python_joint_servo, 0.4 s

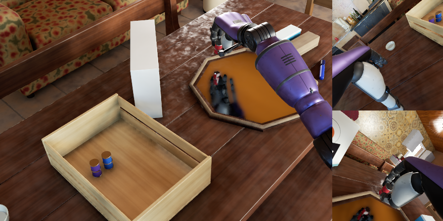R joints 96 42 -30 37 30 -46 11, 1149 -950 866, 41 -22 -88, 78 -42 47, 20, tips 26 56 217, 37 106 219, 7 98 219, -21 99 213, -48 102 191. L joints 94 26 -43 109 49 -116 54, 818 196 901, 0 0 -100, -100 0 0, 168, tips 26 19 216, 37 -182 218, 7 -183 219, -22 -184 213, -49 -181 180. Torso joints 144. Camera 292 199 1790, 54 -51 -67, -72 -69 -5
right.servo_j([1.673, 0.736, -0.520, 0.648, 0.518, -0.808, 0.194])
right.gripper.move(0.020)
right.move_thumb(0.026, 0.056, 0.217)
right.move_index(0.037, 0.106, 0.219)
right.move_middle(0.007, 0.098, 0.219)
right.move_ring(-0.021, 0.099, 0.213)
right.move_little(-0.048, 0.102, 0.191)
left.servo_j([1.643, 0.450, -0.758, 1.902, 0.859, -2.033, 0.945])
left.gripper.move(0.168)
left.move_thumb(0.026, 0.019, 0.216)
left.move_index(0.037, -0.182, 0.218)
left.move_middle(0.007, -0.183, 0.219)
left.move_ring(-0.022, -0.184, 0.213)
left.move_little(-0.049, -0.181, 0.180)
torso.move(0.144)

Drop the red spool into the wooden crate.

right.servo_j([1.708, 0.727, -0.521, 0.629, 0.511, -0.823, 0.179])
right.gripper.move(0.005)
right.move_thumb(0.027, 0.068, 0.214)
right.move_index(0.036, 0.098, 0.217)
right.move_middle(0.007, 0.094, 0.218)
right.move_ring(-0.021, 0.097, 0.213)
right.move_little(-0.048, 0.101, 0.191)
